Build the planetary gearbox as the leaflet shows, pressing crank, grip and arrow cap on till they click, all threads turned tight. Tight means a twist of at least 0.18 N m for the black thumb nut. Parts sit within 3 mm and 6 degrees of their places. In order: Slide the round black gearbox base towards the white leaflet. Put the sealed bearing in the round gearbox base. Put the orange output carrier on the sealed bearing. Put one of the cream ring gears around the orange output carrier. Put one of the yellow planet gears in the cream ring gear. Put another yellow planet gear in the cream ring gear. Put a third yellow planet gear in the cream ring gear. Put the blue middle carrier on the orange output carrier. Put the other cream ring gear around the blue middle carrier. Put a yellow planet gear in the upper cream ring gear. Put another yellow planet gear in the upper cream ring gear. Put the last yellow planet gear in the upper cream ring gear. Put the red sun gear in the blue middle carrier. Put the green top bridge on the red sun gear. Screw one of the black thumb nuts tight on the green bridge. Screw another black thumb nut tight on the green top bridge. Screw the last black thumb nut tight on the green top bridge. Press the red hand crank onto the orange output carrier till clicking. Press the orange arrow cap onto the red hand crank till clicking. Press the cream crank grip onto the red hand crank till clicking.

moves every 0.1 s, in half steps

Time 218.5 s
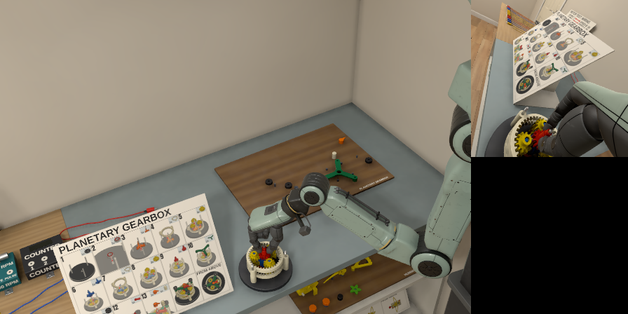C540 R497788502493600499402494520002t520540649i521568651m508553578r487550569e604769472

hold
hold
hold
hold
hold
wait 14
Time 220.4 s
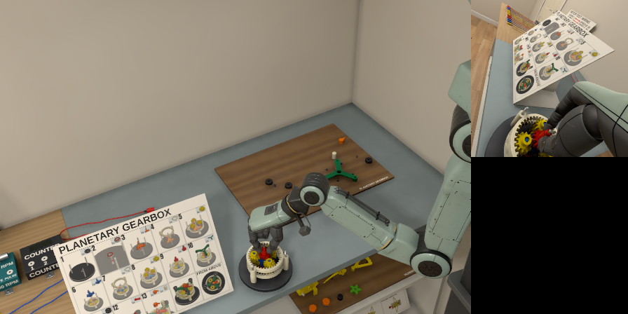C540 R497788502493600499402494520002t520540649i521568651m508553578r487550569e604769472

hold
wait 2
R500504500
R500508500t501506499i501494498
R501506498t500502499i500498499
Rt500500499i500501500
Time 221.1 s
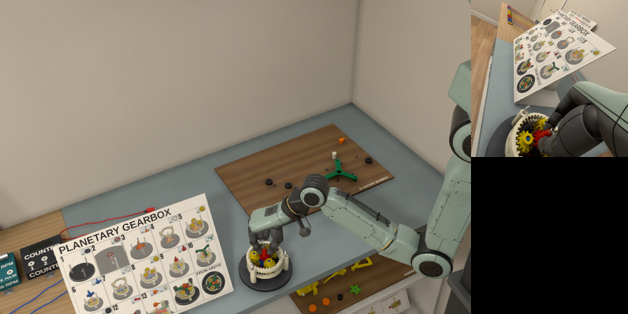C540 R497790501493600499402494520003t520539649i521569651m508553578r487550569e604769472

R500500500t500499500
Ri500501500
Rt500499500i500501500
Rt500497500i499503500
Rt500494500i499508500m500500502r500499503
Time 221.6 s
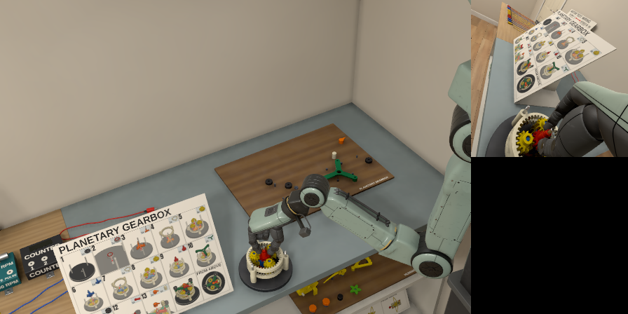C540 R497790501493600499402494520007t519536649i521572651m508553578r487550569e604769472

Rt500496500i499507499m500498505r500499506
Rt500499500m500498505r500499507
Rt500501500m500499505r500499506
Rt500502500m500499504r500499504
Rm500500503r500500503
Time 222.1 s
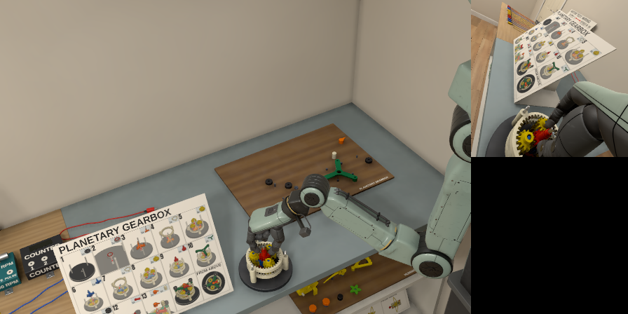C540 R497790501493600499402494520010t519535649i521576650m508551586r487548578e604769472

Rm500500503
Rm500501502r500500501
Rm500501502
R503498505t500498500i499504501
R518492522t500495500i499508501
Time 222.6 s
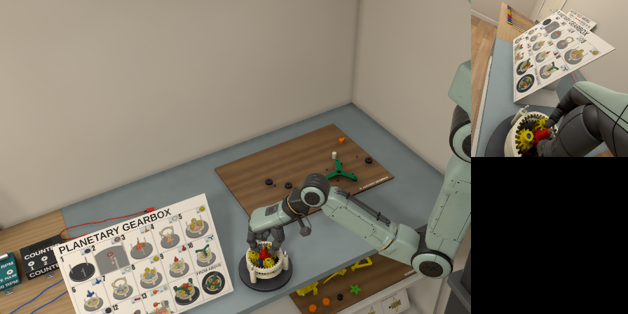C540 R498789502493600499402493519012t519534649i520579650m508552589r487549580e604769472

R535484543500502500500t500491500i498513500
R550488563500506500500t500490500
R561496574500512497500t500489500i500509500
R566500578500514497500t500489500i500508500
R564500580501512498500t500489500i500509500
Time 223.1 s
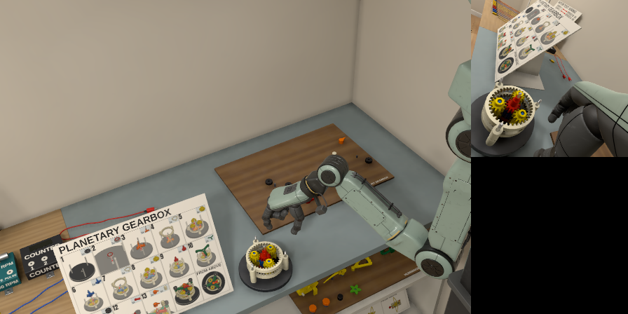C540 R513787521493600499404494528036t519518649i519595650m508552589r487549580e608769471

R564500580502510497500t500489500i500510500
R564500580501510496500t500489500i500510500m500500501
R563500578500510497500t500489500i500511500
R563500578501510498500t500489500i500511500
R563500581502510497500t500489500i500510500
